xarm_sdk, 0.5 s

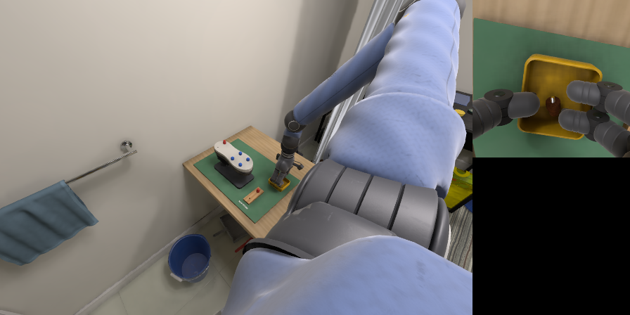R 354 -726 45, 0 0 -100, 1 100 0, 21, tips 0 -23 158, 15 24 160, -15 19 159. Base. Head -50 44. Camera 106 -73 847, 46 -54 -70, -76 -65 0
arm.set_servo_cartesian([353.7, -725.7, 44.6, 179.9, 0.0, 179.7])
arm.set_gripper_position(119)
arm.move_thumb(0.0, -22.7, 158.3)
arm.move_index(15.2, 23.7, 160.4)
arm.move_middle(-15.2, 18.6, 159.1)
base.move(0.0, 0.0, 0.0)
head.move(-49.7, 43.9)

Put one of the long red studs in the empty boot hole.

arm.set_servo_cartesian([353.5, -725.4, 54.0, 179.9, -0.1, 179.7])
arm.set_gripper_position(121)
arm.move_thumb(0.0, -23.1, 158.2)
arm.move_index(15.2, 21.7, 160.6)
arm.move_middle(-15.2, 20.4, 159.1)
base.move(0.1, 0.1, 0.0)
